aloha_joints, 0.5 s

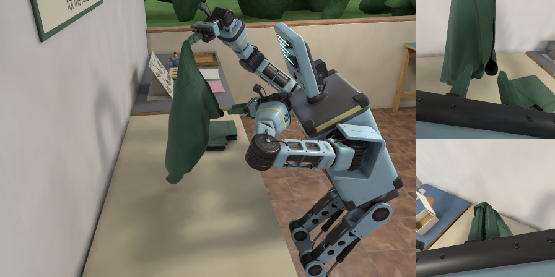R joints 152 24 -65 63 96 -67 7, 618 -85 1450, 69 63 -35, 67 -74 0, 3. L joints 128 16 -73 132 34 -95 82, 450 -50 1172, 87 -42 -26, -44 -90 0, 44. Torso joints 380. Base. Camera 599 1358 1764, -3 -89 -46, -100 5 -3
[2.234, 0.279, -1.266, 2.307, 0.602, -1.661, 1.438, 0.40, 2.660, 0.419, -1.140, 1.093, 1.669, -1.170, 0.130, 0.03, 0.380, 0.000, 0.000, 0.000]

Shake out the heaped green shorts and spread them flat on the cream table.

[2.234, 0.279, -1.266, 2.307, 0.602, -1.661, 1.438, 0.40, 2.660, 0.421, -1.140, 1.096, 1.667, -1.167, 0.133, 0.01, 0.380, 0.000, 0.000, 0.000]
